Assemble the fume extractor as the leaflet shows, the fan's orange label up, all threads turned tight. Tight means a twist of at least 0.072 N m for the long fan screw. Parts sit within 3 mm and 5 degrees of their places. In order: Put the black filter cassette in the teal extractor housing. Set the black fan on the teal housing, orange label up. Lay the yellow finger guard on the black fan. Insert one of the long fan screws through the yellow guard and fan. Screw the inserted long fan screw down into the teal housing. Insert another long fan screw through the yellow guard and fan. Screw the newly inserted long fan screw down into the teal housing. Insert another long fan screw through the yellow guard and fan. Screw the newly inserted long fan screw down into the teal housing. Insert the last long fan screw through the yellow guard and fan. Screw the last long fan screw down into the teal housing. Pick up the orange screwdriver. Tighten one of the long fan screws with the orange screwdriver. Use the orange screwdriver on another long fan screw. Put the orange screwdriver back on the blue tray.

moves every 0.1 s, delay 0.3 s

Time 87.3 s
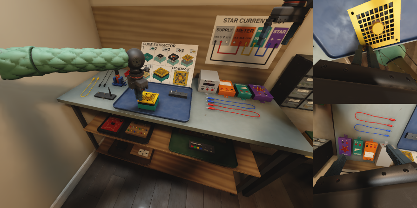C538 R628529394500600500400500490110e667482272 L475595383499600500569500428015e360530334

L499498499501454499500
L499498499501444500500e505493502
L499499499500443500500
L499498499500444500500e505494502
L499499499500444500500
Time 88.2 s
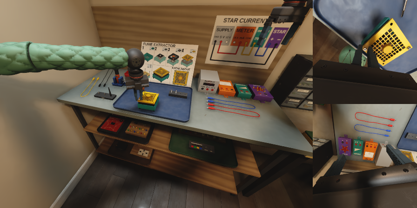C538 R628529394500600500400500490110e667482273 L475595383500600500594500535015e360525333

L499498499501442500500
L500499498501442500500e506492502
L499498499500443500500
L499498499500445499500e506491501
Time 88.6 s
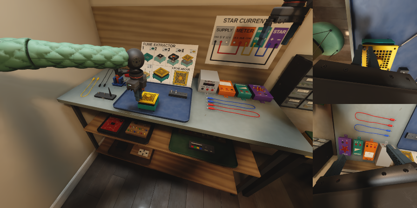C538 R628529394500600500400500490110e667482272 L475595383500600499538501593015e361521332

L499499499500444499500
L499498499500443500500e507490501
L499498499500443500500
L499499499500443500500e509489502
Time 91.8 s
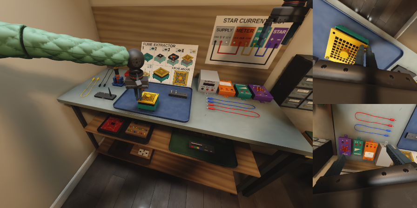C538 R628529394500600500400500490110e667482272 L475596383500600500401500510007e364510331

L499499499500557500500e502514506
L499499499500556500500
L499498499500556500500e501514505
L500499499500556500500
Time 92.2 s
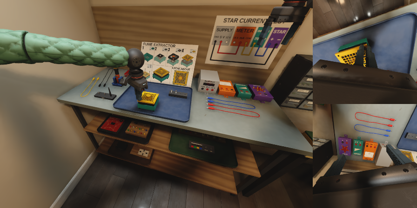C538 R628529394500600500400500490110e667482272 L475595383500600500441500581007e362516332

L500499499500557500500e501513505
L500499499500556500500
L500499499500557500500e500512504
L500499499500557499500
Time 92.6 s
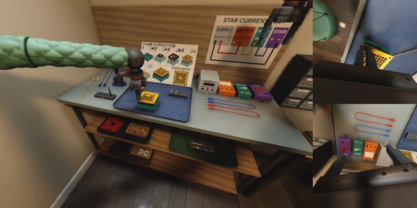C538 R628529394500600500400500490110e667482272 L475595383500600500520500598007e361520332

L500498499500557500500e501512504
L499499499500557500500e502510504
L500499499500556500500
L500499499500556499500e502512504
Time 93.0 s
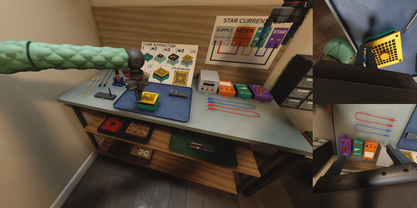C538 R628529394500600500400500490110e667483273 L475596383500600500586501551007e360525333

L500499499500557499500
L499498500500553500510e503510504
L499498500500532500508
L500499499500512499500
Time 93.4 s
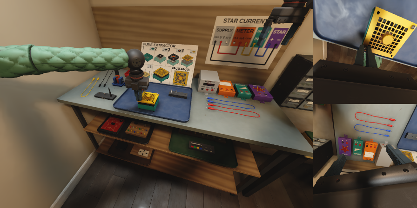C538 R628529394500600500400500490110e667483273 L475596383500600500596500471007e360529334

hold
hold
hold
L499499499500476500500e503498502
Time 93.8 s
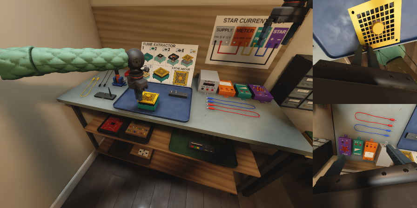C538 R628529394500600500400500490110e667482272 L475596383500600500569500428015e359531334

L499499499500453500500
L499498499501445500500e505494502
L499498499501444500500
L499498499500443500500e505493502
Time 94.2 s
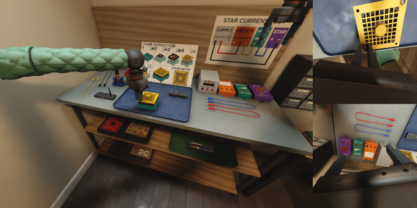C538 R628529394500600500400500490110e667482272 L475596383500600499584500446015e359530334

L499499499499443500500
L500498499500444500500e507493503
L500498499500444500500
L499498499500444500500e506492502
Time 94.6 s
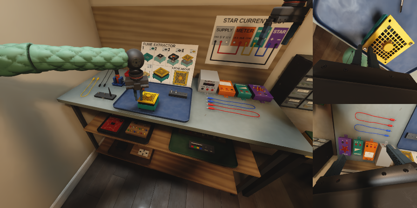C538 R628529394500600500400500490110e667483272 L475596383500600500597500526015e360527333

L499499499500442500500
L499498499500443500500e506492502
L499499499500443500500
L499498500500444500500e507490502
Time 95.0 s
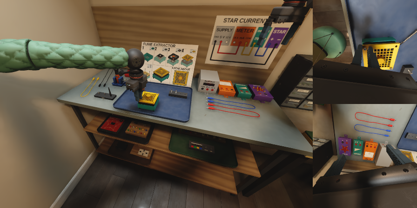C538 R628529394500600500400500490110e667482272 L475596383500600499546501589015e361523333

L499499499500444500500
L499498499501444500500e507490501
L499499499500444500500
L499498499500444500500e507490501
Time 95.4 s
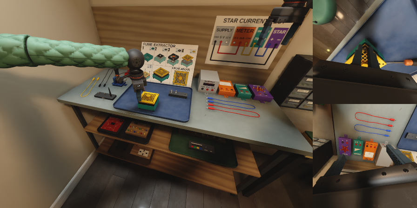C538 R628529394500600500400500490110e667483272 L475596383500600499465501594015e362518332

L499499499500443500500
L499499499500443500500e508488501
L499499499500444500500
L500498499501443500500e508488501
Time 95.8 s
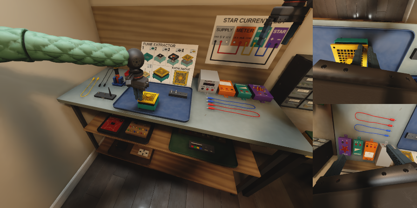C538 R628529394500600500400500490110e667482272 L475596383500600500407500537015e363513331

L499498499501444500500e509487501
L499498499500443500500
L499499499500447500500e510488501
L500499500500467499500
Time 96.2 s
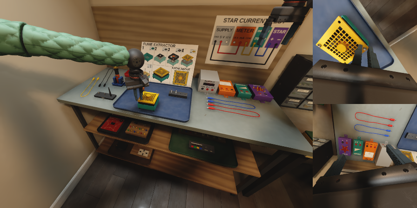C538 R628529394500600500400500490110e667482272 L475596383500600500410500456015e365507330

L499498499501487500500
L499499499500498500500
L499499499500500500485
hold
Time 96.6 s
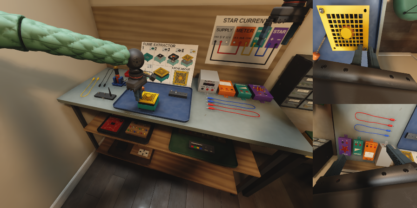C538 R628529394500600500400500490110e666482273 L475596384500600500452500412015e368501329

hold
hold
L500498499500504500500
L500498499500524500500e501511506
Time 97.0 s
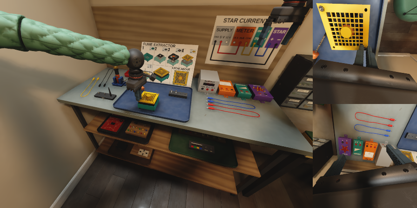C538 R628529394500600500400500490110e667482273 L475596384500600500453500412008e368500329

L500498499500544500500e499516507
L499499499500554499500
L499499499500556499500e496520506
L499499499500556500500
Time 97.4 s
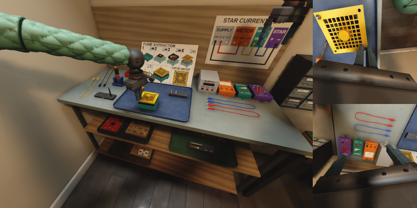C538 R628529394500600500400500490110e666482273 L475596383499600500433499426007e367502329

L499498499500556500500e500517507
L499499499500557500500
L500499499500556500500e500515506
L500499499500556500500
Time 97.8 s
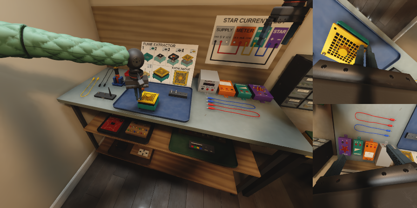C538 R628529394500600500400500490110e667482272 L475596383500600500400500499007e364508330

L500498499500557500500e499515505
L499499499500557499500
L499499499500556500500e500514505
L499499499500556500500
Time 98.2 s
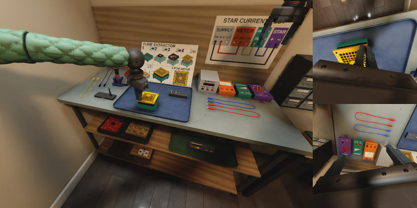C538 R628529394500600500400500490110e667482273 L475596384499600499432500573007e363514332

L500498499500557500500e501513505
L499499499500556499500
L500499499500557500500e501511504
L500499499500557500500
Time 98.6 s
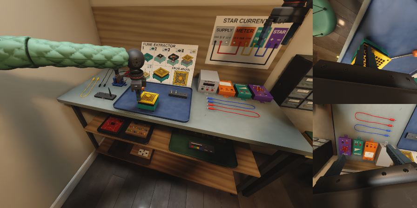C538 R628529394500600500400500490110e667483273 L475596383499600499509501600007e361520333

L500498499501556500500e502511504
L500499499500556499500
L500499499500558499500e501513504
L500499499500557500500
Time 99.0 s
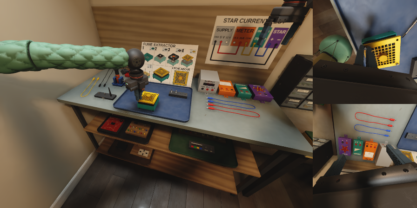C538 R628529394500600500400500490110e667482273 L475596383499600499579501561007e361524333

L500498499500556500500e502509504
L500499499500556499500
L500499500500554499510e502508503
L499499499500533500508
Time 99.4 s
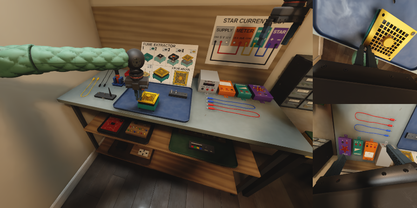C538 R628529394500600500400500490110e667483273 L475596383499600500598501482007e360528334

L499498499501512500500
hold
hold
L499499499
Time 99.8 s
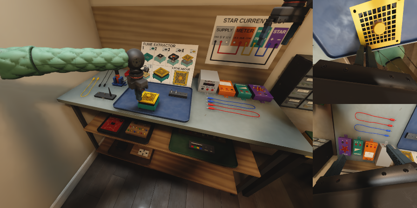C538 R628529394500600500400500490110e667483272 L475596383499600500570500429007e360530334

hold
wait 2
L499498499500478500500
L499498499500455500500e505498503
L500499499500445500500
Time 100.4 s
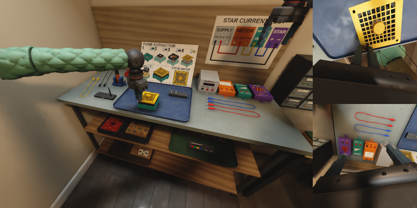C538 R628529394500600500400500490110e667482272 L475596383500600500570500428015e359530334

L500499499500445499500e504496502
L499499499500445499500
L499498499500446500500e505493502
L499499499500446500500
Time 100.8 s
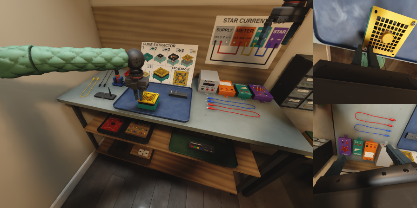C538 R628529394500600500400500490110e667482272 L475596383499600500596501472015e360529334

L500498500500446500500e506491502
L499499499500445500500
L499498499500446500500
L499498499500445500500e506492502
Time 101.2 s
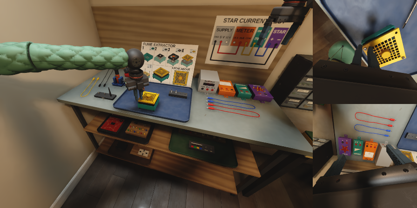C538 R628529394500600500400500490110e667482272 L475596384500600500581500558015e360525333

L499498499500445500500
L500498499500445500500e507490502
L499499499500446500500
L499498500500445500500e507492502
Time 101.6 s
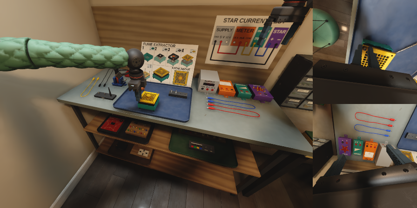C538 R628529394500600500400500490110e667482272 L475596384500600500515500599015e361521333

L499499499500446500500
L499499499500446500500e507491502
L500498499500445500500
L500498499501446500500e508490502
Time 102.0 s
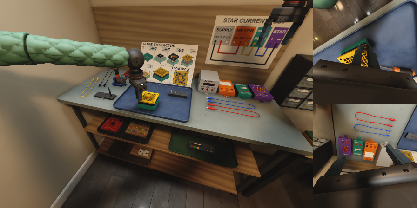C538 R628529394500600500400500490110e667482273 L475596384500600500439500579015e362516332

L499499499501446500500
L499498499500445500500e508489501
L499499499500449499500
L500498499500468500500
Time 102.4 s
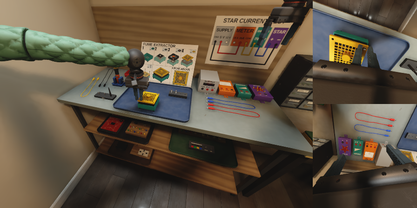C538 R628529394500600500400500490110e667483272 L475596384500600500401500511015e364511331

L499499499500489500500
hold
L499499499500500500492
hold
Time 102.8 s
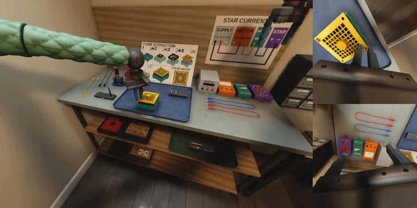C538 R628529394500600500400500490110e667482273 L475596384500600500411499455015e365507330

hold
hold
L499498499501504499500
L499498499500523499500e501507504
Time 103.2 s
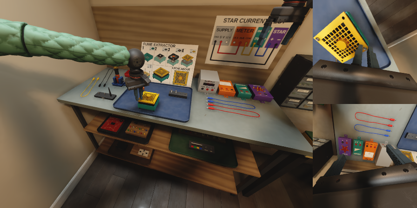C538 R628529394500600500400500490110e667482273 L475596384499600499411499454008e366507331

L499498499500543500497
L499499499500553500506e500516506
L499499499500556500500
L500498499500556500500e500516506
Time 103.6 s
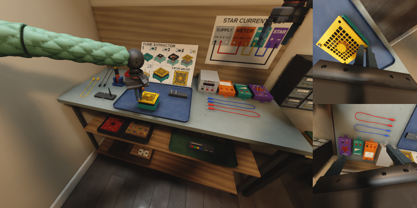C538 R628529394500600500400500490110e667483272 L475596384500600500403500475008e365508330

L500498499500556500500
L500499499500557500500e500515506
L499499499500555500500
L499498499500555500500e500514505
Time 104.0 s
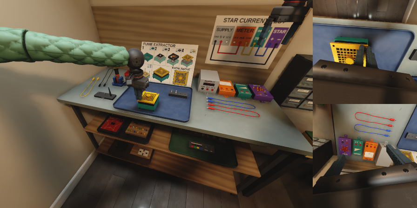C538 R628529394500600500400500490110e667482272 L475595384500600500416500554008e363513331

L499499499500556500500
L500498499500557499500e500513504
L499499499500555499500
L500498499501555500500e501512504
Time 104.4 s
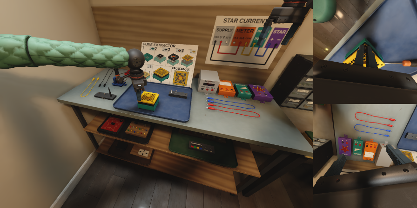C538 R628529394500600500400500490110e667483272 L475596384500600499482501598008e362519332

L500499499501556500500
L500498499500556500500e503511505
L500499499500557500500
L500499499500556500500e501512504
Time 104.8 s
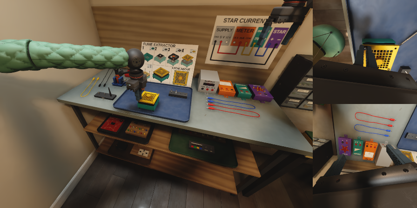C538 R628529394500600500400500490110e667482272 L475596384500600500560500580008e361523333

L499499499500556500500e503509504
L499498499500557500500
L500498499500555499500e502512504
L500499499500556499500
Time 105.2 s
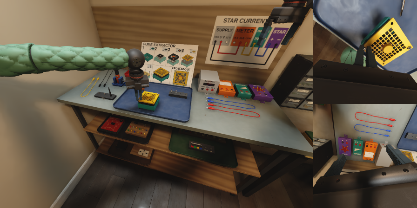C538 R628529394500600500400500490110e667483272 L475596384499600500600501510008e360527334

L500498499500553500510e503510504
L499499499500534500507
hold
hold
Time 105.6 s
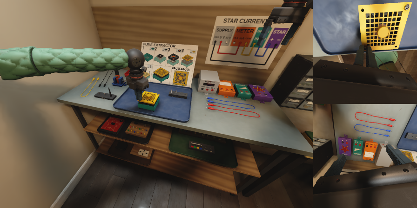C538 R628529394500600500400500490110e667483272 L475596384500600500576500435008e360531334

L499499498500500500500
hold
hold
hold
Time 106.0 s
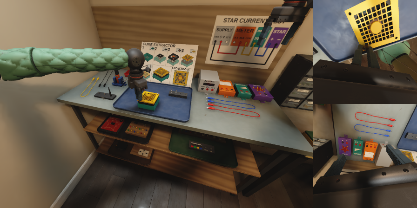C538 R628529394500600500400500490110e667482272 L475596384500600500561500421015e359531334

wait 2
L505488503500491500500
L512480507500480500500e516489509
L522483512500466500500e526488515
L529493515500454500500e533491519
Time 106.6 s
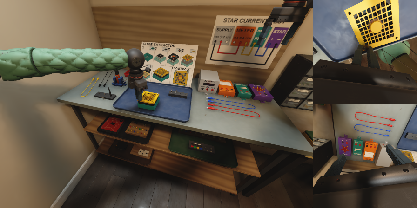C538 R628529394500600500400500490110e667482272 L475595384500600500562500422015e359531334

L533498518501448500500e537495521
L533499519501447500503e538495520
L532499518501447499500e538493518
L532498517501448499500e539493517
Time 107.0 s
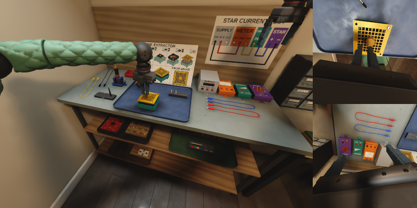C538 R628529394500600500400500490110e667483273 L486590390500600499594500466015e368526339

L532498518500448500500e540495516
L533499519500447500500e542497516
L533502518501446500500e541497514
L531504518501448500500e542497513
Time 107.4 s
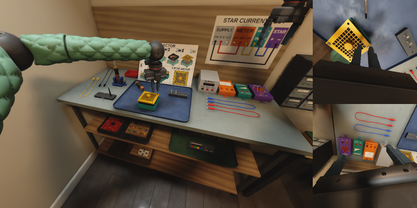C538 R628529394500600500400500490110e666482272 L500591398500600500591500541018e383522345

L532507518501447500500e544501513
L532509518501448499500e544503512
L532511517500448499500e545504511
L530509517500450500500e544504509
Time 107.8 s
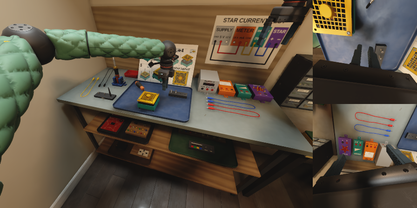C538 R628529394500600500400500490110e666482272 L514592406499600500536501593018e399519350

L526508514501457500500e540506508
L519505510501468500500e531507506
L509502505501482500500
L502499501
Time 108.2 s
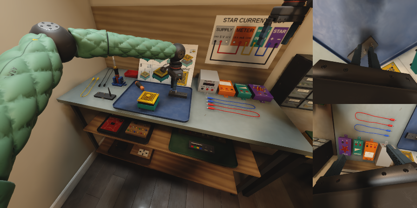C538 R627529393500600500400500490110e666482272 L528597414500600499463501593018e416518354

L499499499500499499500
hold
L500499499
L500502499
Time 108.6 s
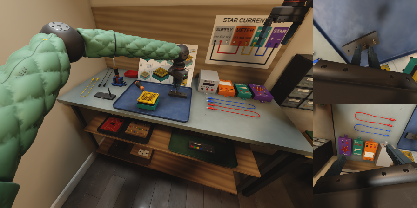C538 R627529393500600500400500490110e666482272 L531599416499600500443500582018e423518354

L499506498
L499507498
L499506499
L499503499
